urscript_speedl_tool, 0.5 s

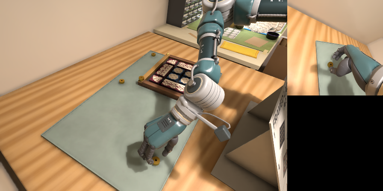R 56 467 273, -4 100 -1, -92 -4 -39, 32, tips 15 23 124, 23 70 126, 6 70 125, -10 40 66, -21 39 59. Base. Camera 522, 2 66 75, 100 -3 0

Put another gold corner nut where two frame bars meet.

speedl(in_tool([-0.003, 0.001, 0.001, 0.00, 0.00, 0.00]), a=5)
rq_move(170)
set_thumb([0.000, 0.000, 0.000])
set_index([0.000, 0.000, 0.000])
set_middle([0.000, 0.000, 0.000])
set_ring([0.000, 0.000, 0.000])
set_little([0.000, 0.000, 0.000])
set_base([0.000, 0.000, 0.000])
